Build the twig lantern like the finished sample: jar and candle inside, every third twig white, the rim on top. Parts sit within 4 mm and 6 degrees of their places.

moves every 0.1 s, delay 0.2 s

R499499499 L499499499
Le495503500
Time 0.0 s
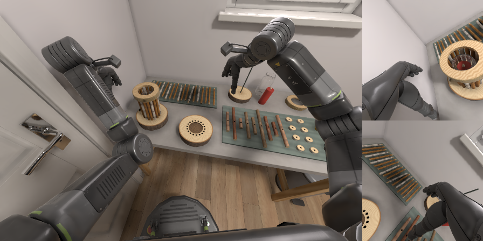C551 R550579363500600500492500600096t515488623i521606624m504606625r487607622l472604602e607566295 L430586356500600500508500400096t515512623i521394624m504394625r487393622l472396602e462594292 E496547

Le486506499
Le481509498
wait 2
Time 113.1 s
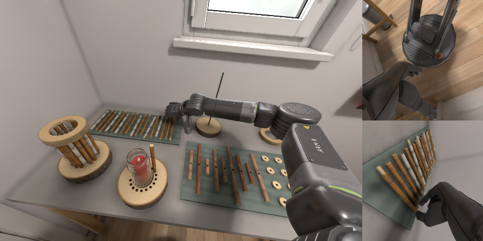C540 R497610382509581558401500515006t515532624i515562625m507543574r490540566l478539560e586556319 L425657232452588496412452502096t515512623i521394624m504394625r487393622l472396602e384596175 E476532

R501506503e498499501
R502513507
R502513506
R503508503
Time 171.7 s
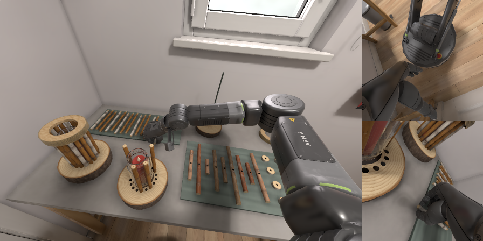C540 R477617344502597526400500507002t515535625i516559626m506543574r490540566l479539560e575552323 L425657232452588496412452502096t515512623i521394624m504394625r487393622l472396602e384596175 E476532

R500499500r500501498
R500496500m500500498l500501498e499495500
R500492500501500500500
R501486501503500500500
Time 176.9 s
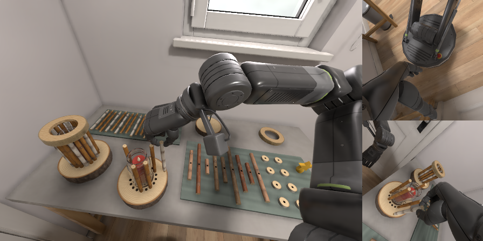C540 R491569304498598520400498499000t516536624i516558625m507545563r490542556l478542551e593528311 L425657232452588496412452502096t515512623i521394624m504394625r487393622l472396602e384596175 E476532

hold
hold
R497501494500500501500
R494503488500500502500
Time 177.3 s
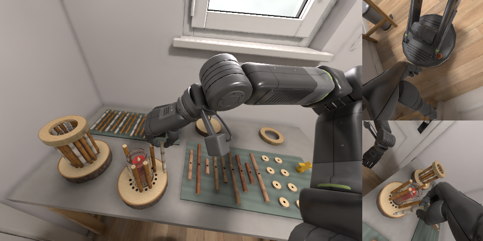C540 R491569304497598519400498499000t516536624i516558625m507545563r490542556l478542551e593528311 L425657232452588496412452502096t515512623i521394624m504394625r487393622l472396602e384596175 E476532

R492503486500500502500
R491503489500500502500
R489502494
R489501499
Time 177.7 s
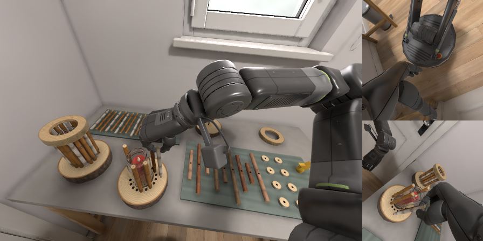C540 R489570300495598519400495499000t516536624i516558625m507545563r490542556l478542551e591528312 L425657232452588496412452502096t515512623i521394624m504394625r487393622l472396602e384596175 E476532

R492500501
hold
hold
hold
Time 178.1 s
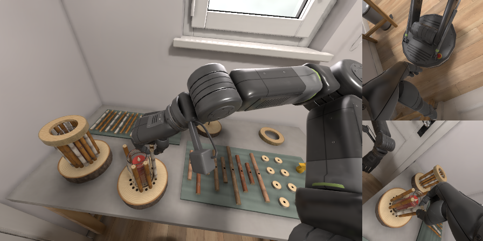C540 R485571299495598519400495499000t516536624i516558625m507545563r490542556l478542551e587527314 L425657232452588496412452502096t515512623i521394624m504394625r487393622l472396602e384596175 E476532

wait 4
R501500500
R500501500
R500502500
R500502500
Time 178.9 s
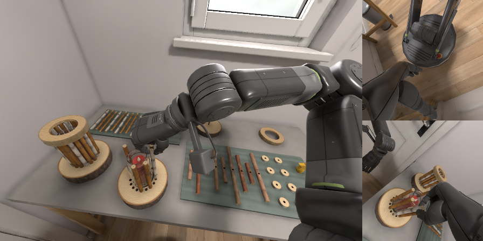C540 R485571299495598519400495499000t516536624i516558625m507545563r490542556l478542551e587527314 L425657232452588496412452502096t515512623i521394624m504394625r487393622l472396602e384596175 E476532

R501503500
R501503499
hold
hold
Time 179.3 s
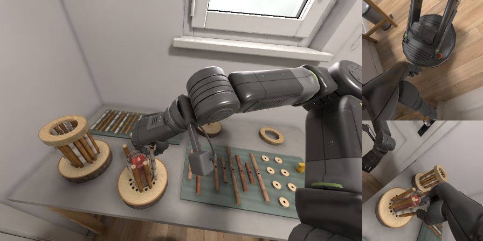C540 R485573299495598519400495499000t516536624i516558625m507545563r490542556l478542551e587527314 L425657232452588496412452502096t515512623i521394624m504394625r487393622l472396602e384596175 E476532

hold
R500502500
R500504500
R501504500
R501503500t500508498i501492497r500501499
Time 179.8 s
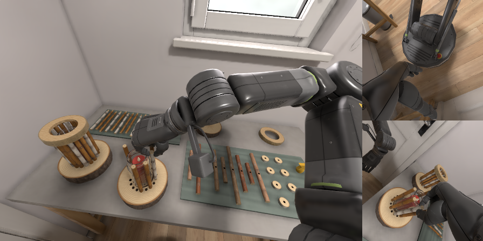C540 R485574299495598519400495499000t516536624i516558625m507545563r490542556l478542551e586528314 L425657232452588496412452502096t515512623i521394624m504394625r487393622l472396602e384596175 E476532

Rt500503499i500497499r500501500
Rt500499500i500501500r500499500
Ri500501500r500499500
Rt501498500i500502500
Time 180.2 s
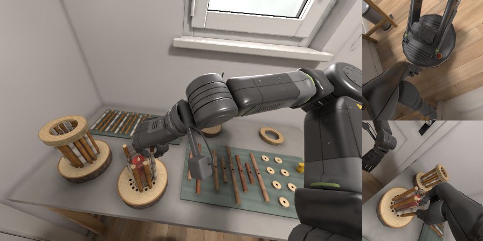C540 R485575299495598519400495499001t515535624i516558625m507545563r490543556l478542551e587528315 L425657232452588496412452502096t515512623i521394624m504394625r487393622l472396602e384596175 E476532

Ri500502500
Rt500498500
Ri500502500m500500502r500500502l500499501
R500498500l500498503
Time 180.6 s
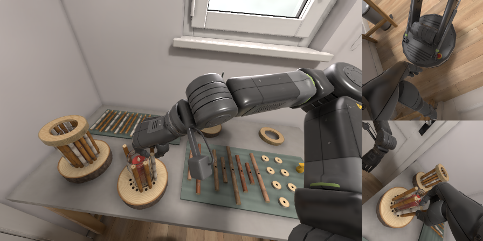C540 R485575299495598519400495499005t516533624i516561625m507545563r490542556l478542551e587528315 L425657232452588496412452502096t515512623i521394624m504394625r487393622l472396602e384596175 E476532

R500490500t499499500m500499507r500499506l501498506
R500481501i499501500m500499504r500499504l501499503
R499479509499500500500m500497505
R496484520498501500500m500499504r500500502l500500502e500497499
R492494537496502499500l500500502e497503503
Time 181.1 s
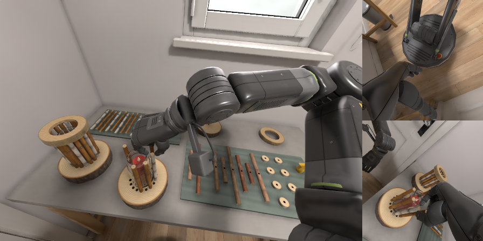C540 R485570300495598519400495499007t515532624i515563625m507544569r490541561l478540556e587527314 L425657232452588496412452502096t515512623i521394624m504394625r487393622l472396602e384596175 E476532

R489503548496502499500r500500502e493509507
R488514553496502499500m499501502r500500502l500500502e489514510
R489522552496502499500r500500502
R490530548496502499500r500500502
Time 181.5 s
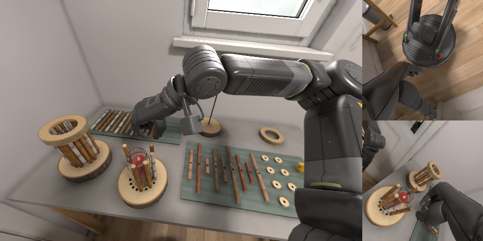C540 R481568314496599514400496501006t515531624i515563625m507543572r490541563l478540557e584529316 L425657232452588496412452502096t515512623i521394624m504394625r487393622l472396602e384595175 E476532

R490534545496503499500m500501501
R490536544497503499500l501499501
R490536544497502499500m500500501e482519510
R491536544497502500500e478519510
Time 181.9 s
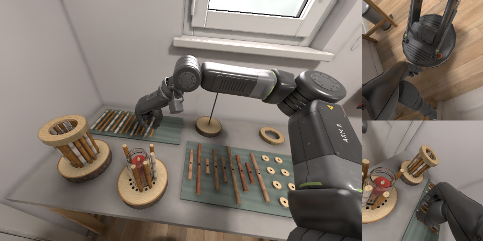C540 R477581334498600508400498505007t515531624i515563625m506543574r490541565l478540559e578538321 L425657232452588496412452502096t515512623i521394624m504394625r487393622l472396602e384596175 E476532

R491535544496502500500e477520509
R491537542496503499500
R492538536497502499500
R495535524
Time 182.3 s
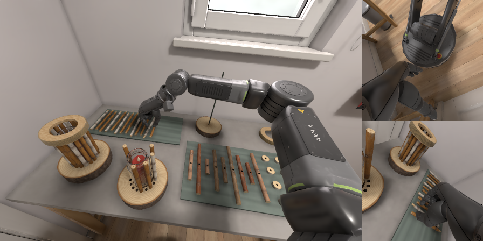C540 R473596351500600502400499507007t515531624i515563625m506543574r490541566l479539560e568546324 L425657232452588496412452502096t515512623i521394624m504394625r487393622l472396602e384596175 E476532

R498528511
R500515503
hold
hold
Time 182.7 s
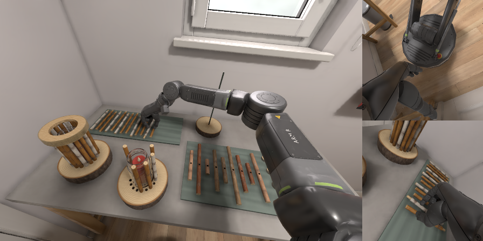C540 R471609360501600500400501509007t515531624i515563625m506543574r490541566l479539560e564553325 L425657232452588496412452502096t515512623i521394624m504394625r487393622l472396602e384596175 E476532

R501499499500501500500
hold
hold
hold
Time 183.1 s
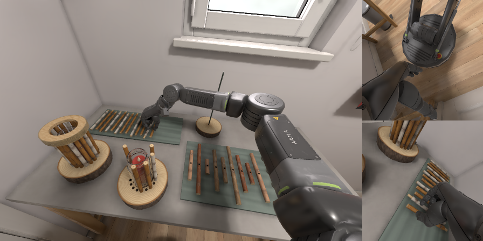C540 R471610360501600500400501509007t515531624i515563625m506543574r490541566l479539560e564553326 L425657232452588496412452502096t515512623i521394624m504394625r487393622l472396602e384596175 E476532

hold
R500506496500499500500
R501514494
R501516494
R501510496
R501505498
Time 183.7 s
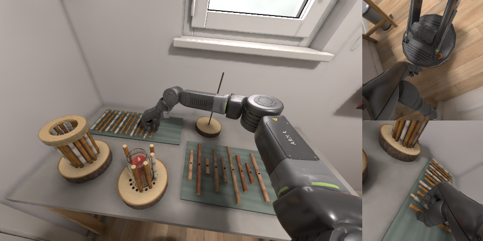C540 R471614358501600500400501509007t515531624i515563625m506543574r490541566l479539560e564555326 L425657232452588496412452502096t515512623i521394624m504394625r487393622l472396602e384596175 E476532

Re500498500
hold
Rt500502500i500498500
Rt500504500i500495500
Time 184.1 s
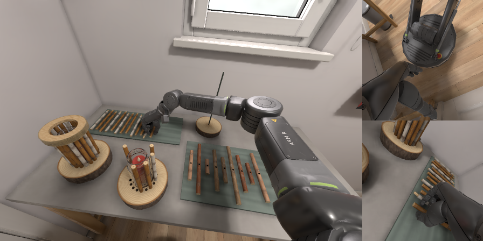C540 R471616358501600500400501509007t515531624i515563625m506543574r490541566l479539560e564555326 L425657232452588496412452502096t515512623i521394624m504394625r487393622l472396602e384596175 E476532

hold
Rt500504500i501495500
Rt500504500i501495500
Rt500502499i500496499m500500499l500500499
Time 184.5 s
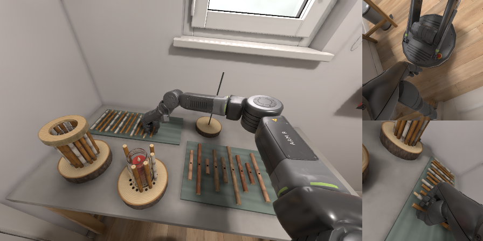C540 R471616358501600500400501509002t515534624i516559626m506543574r490541566l479539560e564555326 L425657232452588496412452502096t515512623i521394624m504394625r487393622l472396602e384596175 E476532

R501499498t500502499m500500497r500500498l500500498
R500500491i500497498r500500497l500500497
R500499484t501503499m500500497
R499499479i500498499m500500497r500500498l500501498
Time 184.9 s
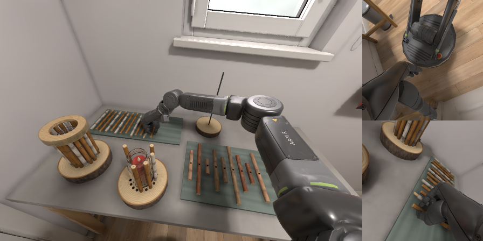C540 R471616357501600500400501509001t515534624i516557625m506543572r490540564l479539558e564555325 L425657232452588496412452502096t515512623i521394624m504394625r487393622l472396602e384596175 E476532

R499499479
R499499485
R500499491i500499500
Rt500501500
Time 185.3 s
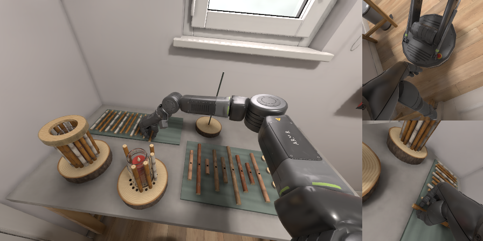C540 R470616350501600500400501509001t515535624i516557625m506544570r490540562l478540556e567554325 L425657232452588496412452502096t515512623i521394624m504394625r487393622l472396602e384596175 E476532

Rt500499500i500501500m500500501
Rt500498500
Rt500497500i500502500
hold
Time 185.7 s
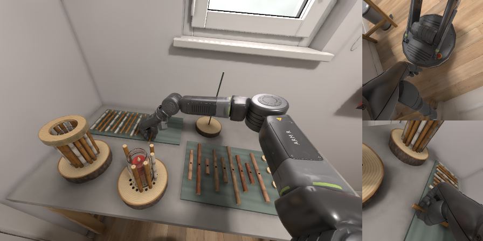C540 R470616349501600500400501509002t515534624i516558625m506544570r490540562l478540556e567554325 L425657232452588496412452502096t515512623i521394624m504394625r487393622l472396602e384596175 E476532

hold
Ri499503500m500500501r500500502l500500501
R501499498m500500502l500499502
R500499494m500500502r500500502l501499503
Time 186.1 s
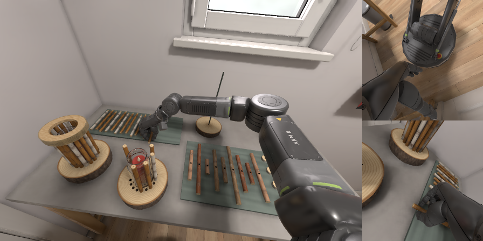C540 R470616349501600500400501509005t515532624i516559625m506544571r490540562l478540556e567554325 L425657232452588496412452502096t515512623i521394624m504394625r487393622l472396602e384596175 E476532

R500499489i500502500m500500502r500500502
R500500491m500500502r500500502
R500503496l500500501e500498500
R500503499
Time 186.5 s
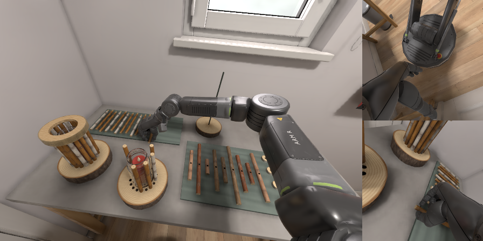C540 R470616346501600500400501509006t515532624i516562625m506544574r490540565l479539559e567553325 L425657232452588496412452502096t515512623i521394624m504394625r487393622l472396602e384596175 E476532

R500502499
hold
hold
hold
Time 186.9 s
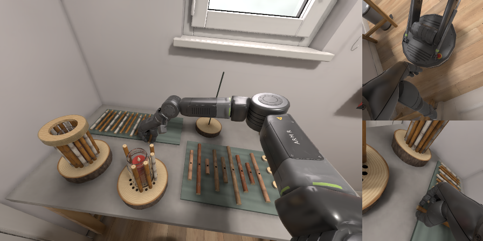C540 R470617346501600500400501509006t515532624i516562625m506544574r490540566l479539560e567553325 L425657232452588496412452502096t515512623i521394624m504394625r487393622l472396602e384596175 E476532

hold
R501498500
Rt500502500i500499500
Rt500504500i500497500
Rt500504500
Rt500504500i500496500
Rt500504500i500496500
Rt500501500i500499500m500500499l500500499
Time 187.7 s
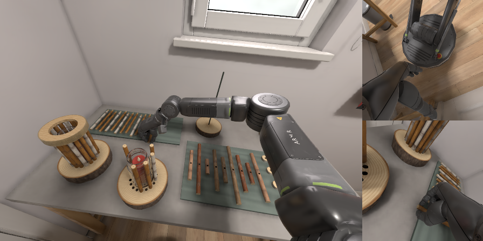C540 R470617346501600500400501509002t515535624i516560625m506544574r490540566l479539560e567553325 L425657232452588496412452502096t515512623i521394624m504394625r487393622l472396602e384596175 E476532

R501498499m500500498r500500499
R501496500r500500498l500500498
R501492501501500500500t500503499i500497499
R501487502503500500500m500500499
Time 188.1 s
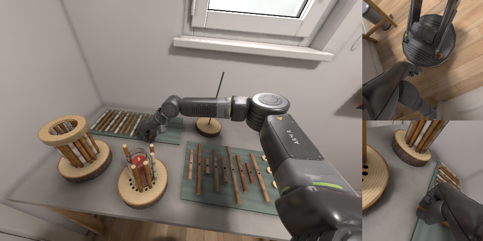C540 R470616346501600500400501509002t515535625i516560626m506544573r490540565l478539559e567553325 L425657232452588496412452502096t515512623i521394624m504394625r487393622l472396602e384596175 E476532

R501482503505500500500
R501480504505500500500
R501480505505500500500
R501480506506500500500
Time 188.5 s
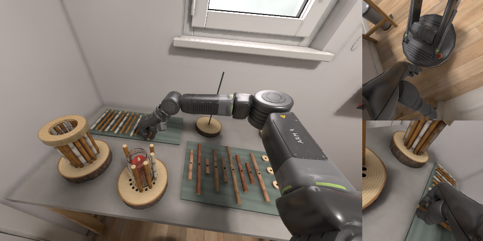C540 R470611348501600505400500509001t515535624i516559625m506544572r490540564l478539558e568550325 L425657232452588496412452502096t515512623i521394624m504394625r487393622l472396602e384596175 E476532

R502481507507500499500
R502482507507500499500e499487499
R501483507507500499500e501486498
R501483507507500500500
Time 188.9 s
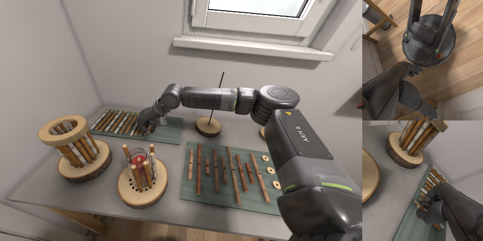C540 R470603351502599514400501509001t515535624i516559625m506544572r490540564l478539558e568545324 L425657232452588496412452502096t515512623i521394624m504394625r487393622l472396602e384596175 E476532

R501484508508500499500
R502486508509500499500
R501487507509500499500
R502487507510500500500
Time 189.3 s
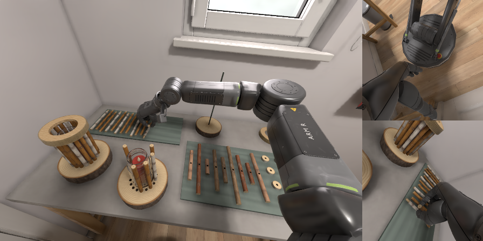C540 R470597355503597524400501509001t515535624i516559625m506544572r490540564l478539558e568541324 L425657232452588496412452502096t515512623i521394624m504394625r487393622l472396602e384596175 E476532

R502488508510500499500
R502488508511500499500
R501490507511500499500
R501491506511500499500
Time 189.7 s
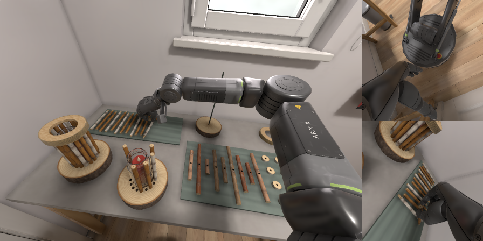C540 R471593359504593538400501509001t515535624i516559625m506544572r490540564l478539558e569538323 L425657232452588496412452502096t515512623i521394624m504394625r487393622l472396602e384596175 E476532

R501491507512500499500
R501492506513499499500
R502493506513500499500
R502494505513500499500e500496499
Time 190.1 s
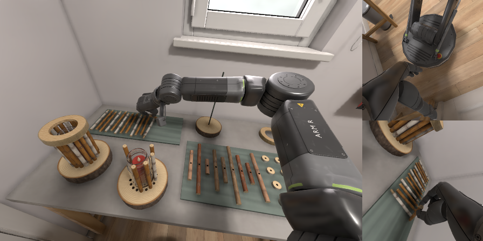C540 R471589362505585552400500508001t515535624i516559625m506544572r490540564l478539558e569537323 L425657232452588496412452502096t515512623i521394624m504394625r487393622l472396602e384596175 E476532

R502495505513500499500
R501496504514500499500
R501496504514500499500
R501497502510500499500
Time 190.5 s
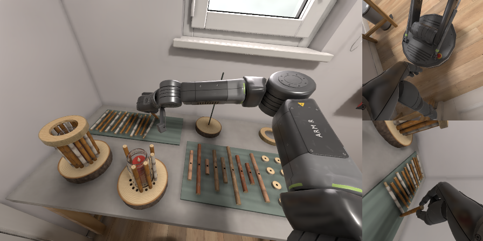C540 R471588365506574567400500509001t515535624i516559625m506544572r490540564l478539558e569537323 L425658232452588496412452502096t515512623i521394624m504394625r487393622l472396602e384596175 E476532

hold
hold
hold
hold
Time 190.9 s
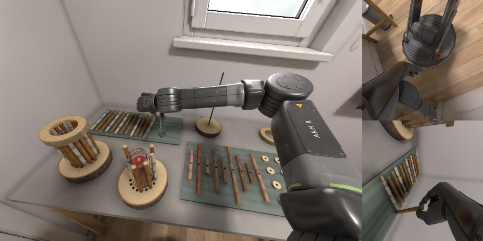C540 R471587366507568573400500509001t515535624i516559625m506544572r490540564l478539558e569538323 L425657232452588496412452502096t515512623i521394624m504394625r487393622l472396602e384596175 E476532

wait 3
Rt501507498i501494498m500499499r500500499l501501499
R501497499499500500500t502511497i502489497m500500497r500500497l501501498
R500488497495500501500t502512496i502488496
R498478495490500502500m500500497r500500497l500500498
R496473488487500502500t501512496m500500497r500500497l500500498
R495473480487500502500m500500497l500501498
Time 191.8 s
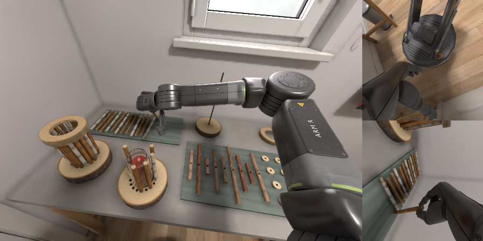C540 R471583365506573568400500509000t515536624i516558625m506544569r490540561l479540556e569535322 L425657232452588496412452502096t515512623i521394624m504394625r487393622l472396602e384596175 E476532

R493477470487500502500m500500497r500501497l500501498e496483495
R491481464487500502500e496485496
R490485461487499501500m500500497r500501498l500501498e492487497
R490486461487499501500
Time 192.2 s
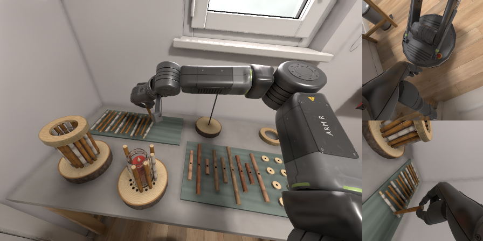C540 R468575354504584554400499509000t515536624i516558625m507544566r490541558l478541553e568529321 L425658232452588496412452502096t515512623i521394624m504394625r487393622l472396602e384596175 E476532

R490486462487500502500
R490487461486500502500m500501498r499501499l500500499
R491489461486500502500
R491490462487500502500
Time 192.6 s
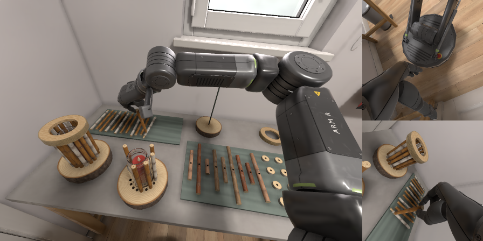C540 R464570340502592540400498508000t515536624i516558625m507544564r490541557l478542552e566525320 L425657232452588496412452502096t515512623i521394624m504394625r487393622l472396602e384596175 E476532

R490492461488500502500e490492498
R490494459490500501500
R490496455494500501500
R490499452
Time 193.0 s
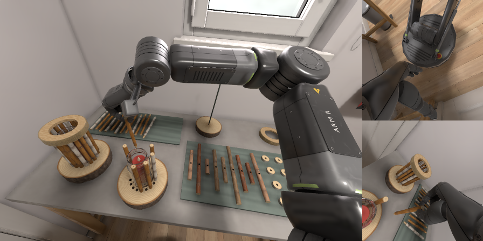C540 R459567321500598522400498509000t515536624i516558625m507545562r490542556l478541551e561522319 L425657232452588496412452502096t515512623i521394624m504394625r487393622l472396602e384596175 E476532

R493502449
R498504451e485484493
R506506460
R512506472
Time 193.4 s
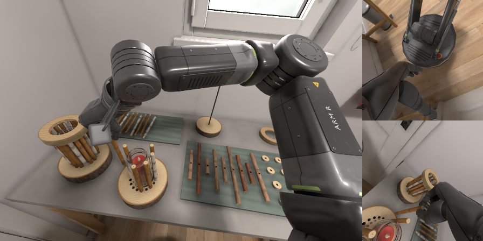C540 R456567304499598520400497509000t515536624i516558625m507545562r490542556l478541551e557519318 L425657232452588496412452502096t515512623i521394624m504394625r487393622l472396602e384596175 E476532

R511504486499500500500
R505501495
hold
hold
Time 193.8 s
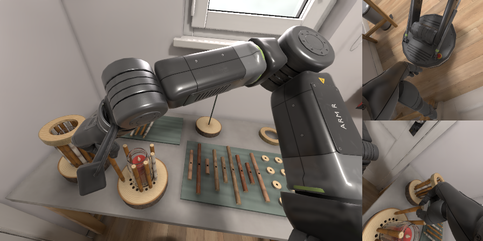C540 R459570294499598520400497509000t515536624i516558625m507545562r490542556l478541551e555515317 L425657232452588496412452502096t515512623i521394624m504394625r487393622l472396602e384596175 E476532

hold
R506500503
R511501506500500501500
R514501508499500501500
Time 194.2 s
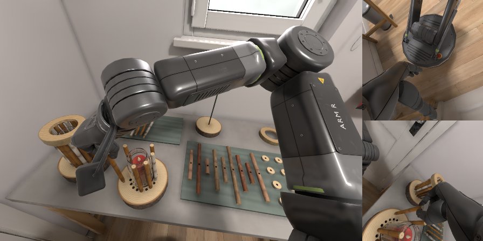C540 R460570295499598520400497509000t515536624i516558625m507545562r490542556l478541551e556516317 L425657232452588496412452502096t515512623i521394624m504394625r487393622l472396602e384596175 E476532

R513501507499500502500
R508500504
hold
R501499500
